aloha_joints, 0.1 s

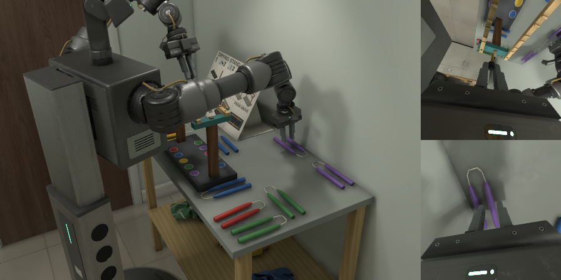R joints 97 14 -125 61 -60 15 68, 676 -233 63, 12 -3 -99, -95 29 -12, 28. L joints 129 11 -87 120 -44 25 122, 319 -85 395, -9 -51 -86, 98 -18 0, 13. Torso joints 720. Base. Camera -570 -1146 904, 59 65 -48, 72 -69 -4
[2.248, 0.200, -1.514, 2.102, -0.773, 0.443, 2.127, 0.11, 1.685, 0.241, -2.190, 1.061, -1.040, 0.265, 1.189, 0.25, 0.720, 0.000, 0.000, 0.000]

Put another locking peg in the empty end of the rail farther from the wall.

[2.236, 0.057, -1.502, 2.053, -0.736, 0.398, 2.143, 0.00, 1.687, 0.239, -2.190, 1.060, -1.042, 0.267, 1.190, 0.25, 0.719, 0.000, 0.000, 0.000]
